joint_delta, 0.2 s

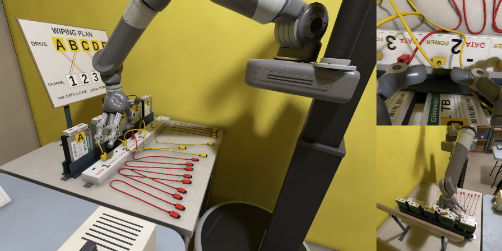R joints -50 70 -27 76 -131 -59 100, 568 322 100, -11 -10 -99, -33 94 -6, 31, tips 0 -29 158, 30 124 157, 0 26 160, -30 121 159. Torso joints 863. Base. Camera -53 755 454, 52 -76 -39, -80 -59 8

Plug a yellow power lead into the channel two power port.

R495447495583501532449501i500501500m500500501r500503498 B500500500
